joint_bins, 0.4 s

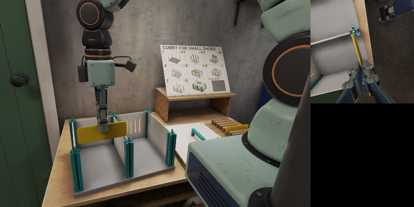R joints -18 26 33 116 -20 44 148, 327 307 219, 0 0 -100, -100 -10 0, 3. Torso joints 404. Base. Camera -166 328 453, 89 -32 -33, -32 -95 4

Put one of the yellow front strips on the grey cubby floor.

122 137 121 130 121 118 134 0 128 128 128 128
